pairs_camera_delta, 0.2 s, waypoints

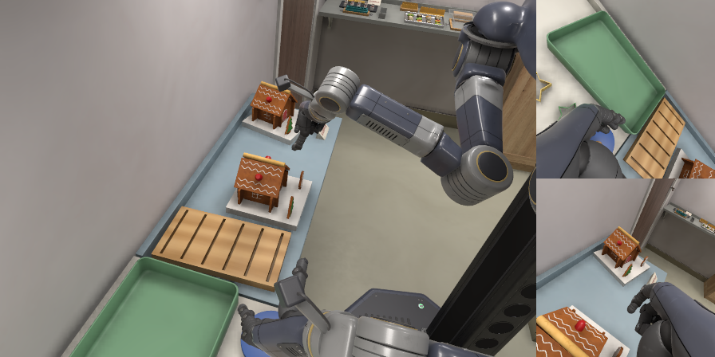R 68 -98 935, -31 71 63, 13 -63 77, 41, tips 14 9 117, 15 85 118, 6 44 74, -10 40 66, -21 39 59. L 8 167 566, -6 -34 94, 72 -66 -19, 96, tips 15 12 123, 21 -106 124, 4 -106 125, -13 -107 122, -28 -104 102. Base. Camera 722, 5 -75 -66

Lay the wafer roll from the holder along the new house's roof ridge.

R: position x=+48 y=-17 z=+2 rotation rx=-1.1 ry=-6.0 rz=-2.3 grip=+1 thumb thumb_x=+1 thumb_y=+0 thumb_z=+0 index index_x=+0 index_y=+0 index_z=+0 middle middle_x=+0 middle_y=+0 middle_z=+0 ring ring_x=+0 ring_y=+0 ring_z=+0 little little_x=+0 little_y=+0 little_z=+0 | L: position x=+0 y=+0 z=+0 rotation rx=+0.0 ry=+0.0 rz=-0.1 | base forward=+0 left=+0 turn_left=+0.0
